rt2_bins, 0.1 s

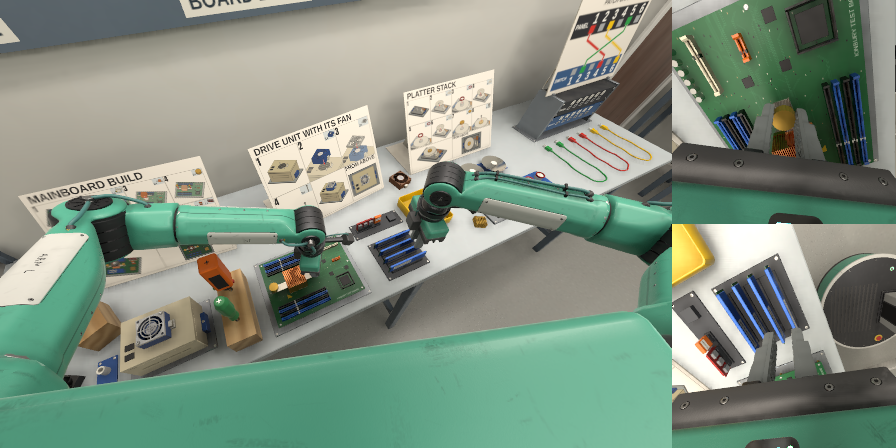R 467 -270 1001, 1 0 -100, -100 -5 -1, 18. L 465 7 907, 0 0 -100, -98 21 0, 23. Base. Camera 128 -11 1583, 58 -7 -81, -13 -99 0

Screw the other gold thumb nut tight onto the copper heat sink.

0 128 128 128 128 128 128 214 128 128 126 128 128 128 255 128 128 128
